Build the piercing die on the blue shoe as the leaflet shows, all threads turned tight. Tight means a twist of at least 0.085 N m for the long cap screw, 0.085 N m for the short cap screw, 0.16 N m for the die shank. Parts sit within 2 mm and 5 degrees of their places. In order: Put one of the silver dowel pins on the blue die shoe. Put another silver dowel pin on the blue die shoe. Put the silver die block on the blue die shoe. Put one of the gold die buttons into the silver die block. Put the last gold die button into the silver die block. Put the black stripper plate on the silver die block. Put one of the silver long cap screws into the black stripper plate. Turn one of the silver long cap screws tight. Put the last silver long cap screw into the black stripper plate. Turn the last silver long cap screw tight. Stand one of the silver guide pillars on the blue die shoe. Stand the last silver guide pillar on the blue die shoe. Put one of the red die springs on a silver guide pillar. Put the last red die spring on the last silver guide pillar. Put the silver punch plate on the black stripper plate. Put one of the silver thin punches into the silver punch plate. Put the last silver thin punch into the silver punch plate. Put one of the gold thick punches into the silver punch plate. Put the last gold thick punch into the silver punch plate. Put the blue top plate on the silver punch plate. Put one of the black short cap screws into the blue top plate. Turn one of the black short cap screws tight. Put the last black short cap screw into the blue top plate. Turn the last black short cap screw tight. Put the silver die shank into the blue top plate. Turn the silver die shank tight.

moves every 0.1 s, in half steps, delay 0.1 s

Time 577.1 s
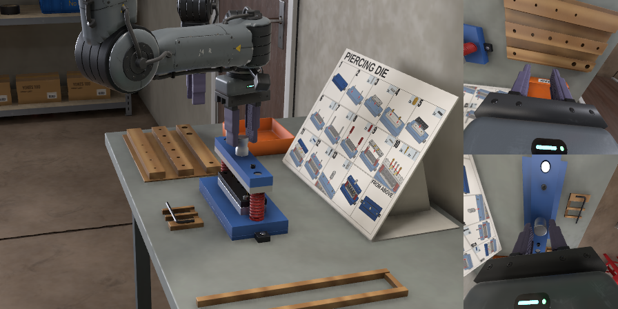C521 R511616571500600500422500437034e464558499 L485616643500600500471500596041e420527671

R500500500500390500500
R499500501500388500500e506498516
R500500500500388500500e498500504
R499502499499388501500e497500500
R499502499499388501500e500498500
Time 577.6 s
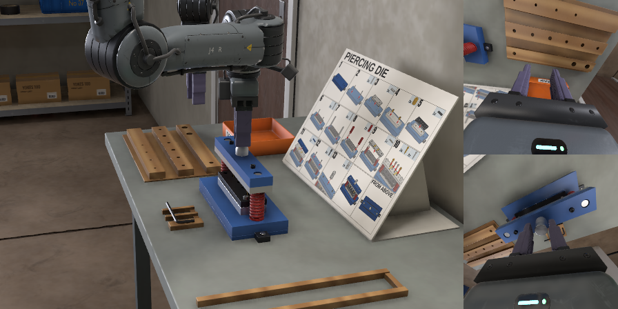C521 R511616571500600500517500401034e467557504 L485616643500600500471500596041e420528671

R500500500500388500500e501500501
R500500500500388500500e501500499
R500500500500396500467e500500497
R500500500500436500500
R500500500500478500500
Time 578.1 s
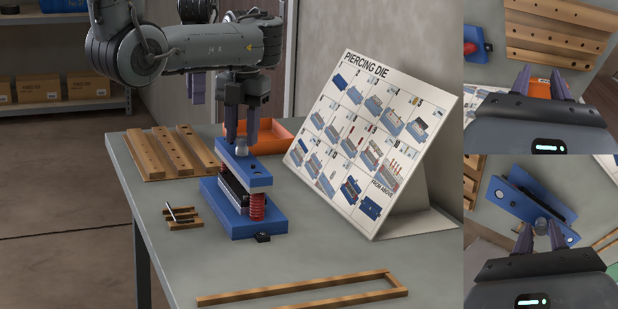C521 R511616571500600500592500461034e467557504 L485616643500600500471500596041e420527671

hold
hold
hold
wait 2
R499500501500546500500
R499500501500594500500
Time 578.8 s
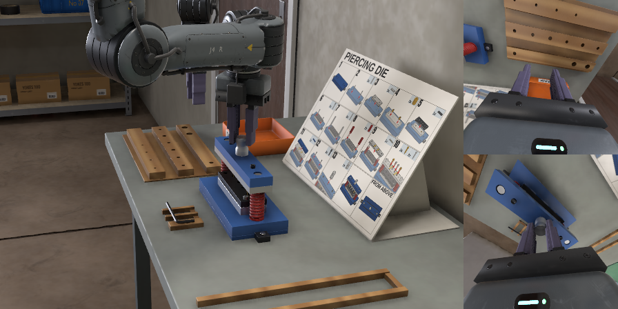C521 R511616571500600499588500452024e467557503 L485616643500600500471500596041e420527671

R499500501500612500500
R499500501500614500500
R499500501500614500500
R499500501500614500500
R499500501500614500500
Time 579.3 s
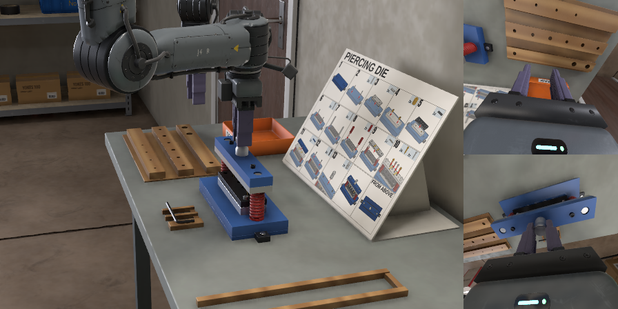C521 R511616571500600500512500401024e464558499 L485616643500600500471500596041e420527671

R499500501500614500500
R499500501500614500500
R499500501500614500500
R499500501500614500500
R499500501500614500500
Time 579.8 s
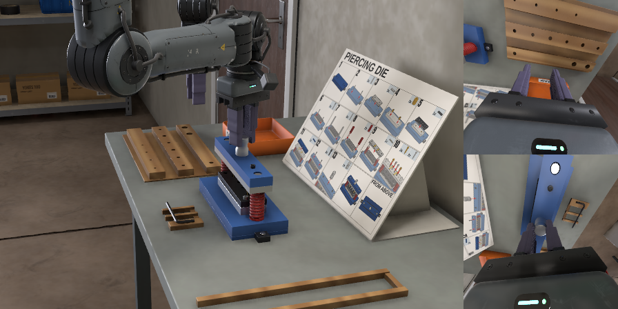C521 R511616571500600500419500442024e462558495 L485616642500600500471500596041e420527671

R499500501500614500500
R499500501500614500500
R499500501500614500500
R499500501500614500500
R499500501500614500500
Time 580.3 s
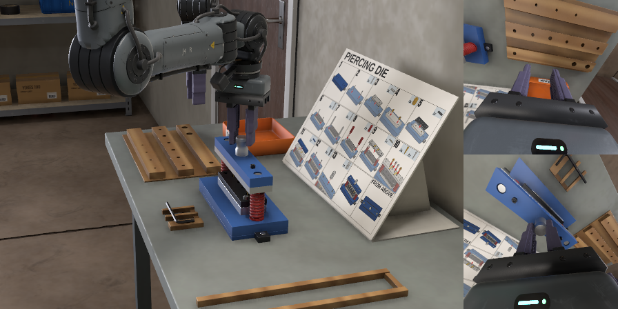C521 R511616571500600500410500543024e463558494 L485616643500600500471500596041e420527671

R499500501500614500500
R499500501500614500500
R499500501500614500500e516498521
R499500501500614500500
R499500501500614500500
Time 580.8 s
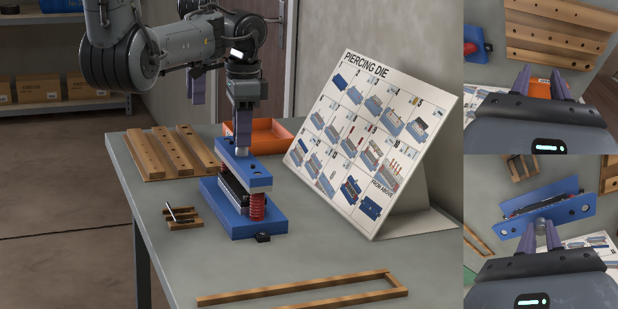C521 R511616571501600500505500600024e467558497 L485616643500600500471500596041e420527671

R499500501500614500500
R499500501501614501500
R499500501501614501500e506496519
R499500501500614500500e502498509
R499500501500614500500e500498503
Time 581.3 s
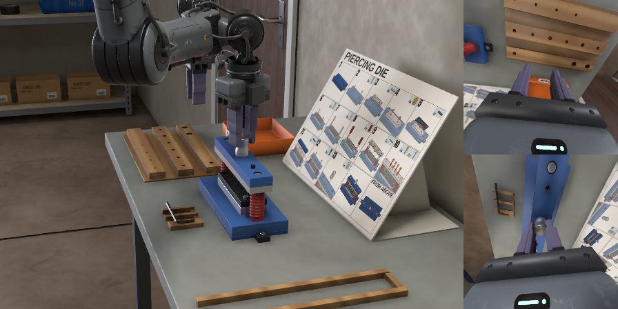C521 R511616571500600500585500553024e469557502 L485616643500600500471500596041e420527671

R499500501500614500500e500500503
R499500501500612500500e501500501
R499500501500612500500e500500500
R499500501500612500500e500500500
R499500501500606500510e501500504
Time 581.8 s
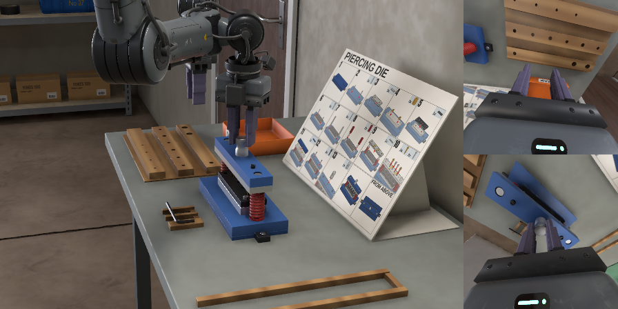C521 R511617571500600500587500451024e469557502 L485616642500600500471500596041e420527671

R499500501500566500500
hold
hold
R499500501500500500500
hold
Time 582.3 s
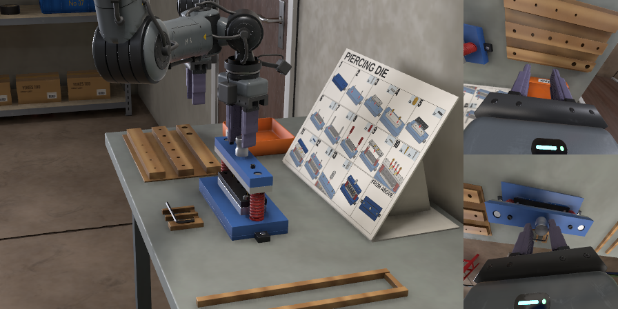C521 R511617571500600500562500421034e469556503 L485616643500600500471500596041e420527671

R501500499500492500500
R501500499500452500500
R500500500500410500500
R500498500500392500500
R500498500500388500500
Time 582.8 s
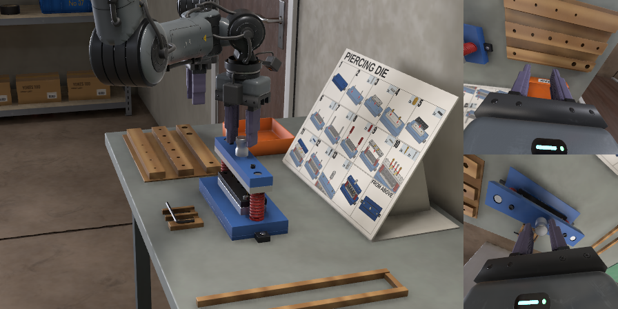C521 R511616571500600500590500456034e469557501 L485616643500600500471500596041e420527671

R500500500501388501500
R501500499501388501500
R501500499500390500500
R500500500500390500500
R500500500501388501500
